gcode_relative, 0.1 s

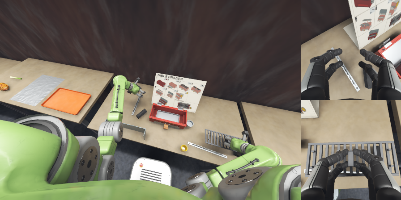R 366 -470 109, 50 -5 -87, -10 -99 0, 7, tips 18 -12 146, 18 12 146, -18 12 146, -18 -12 146. L 633 194 160, 44 -38 -82, -65 -76 1, 43, tips 19 30 146, 18 -29 147, -18 -29 147, -18 29 147. Base. Camera 103 15 815, 57 11 -81, 18 -98 0

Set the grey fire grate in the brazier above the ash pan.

T1 G91 G1 X-0.1 Y0.6 Z0.4 A0.0 B0.0 C0.0 S0.0
T2 G91 G1 X-0.1 Y0.6 Z-0.1 A0.0 B0.0 C0.0 S42.6
M100 (base) -0.9 15.8 -1.4
